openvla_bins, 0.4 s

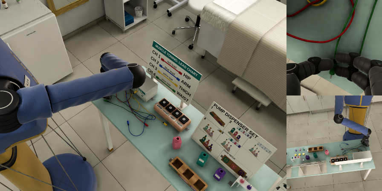R -244 -6 1878, -2 59 81, -28 77 -57, 2, tips 0 -13 158, 15 11 160, -15 12 160. Base. Camera 2337, 0 -60 -80

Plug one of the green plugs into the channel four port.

139 117 101 134 153 174 0 128 130 126 128 126 127 128 126 127 128 128 128
